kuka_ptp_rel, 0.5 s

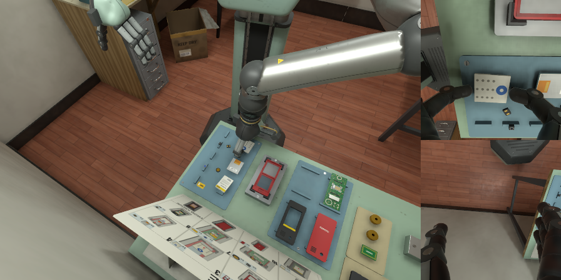R joints 143 56 -128 131 -79 26 68, 401 -290 286, 0 0 -100, 0 100 0, 126, tips 0 -75 145, 23 74 147, 0 74 147, -23 74 147. L joints 85 24 -113 110 -68 -13 -19, 421 93 9, 1 1 -100, 97 -23 1, 48, tips 0 34 129, 23 -102 129, 0 -32 131, -23 -102 129. Torso joints 717. Base. Camera 825 151 660, -49 -23 -84, -36 93 -5

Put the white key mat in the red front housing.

L: GRIP(25.3)
L: SET_thumb({thumb_x 0.0, thumb_y -5.5, thumb_z 0.0})
L: SET_middle({middle_x 0.0, middle_y 5.9, middle_z 0.1})
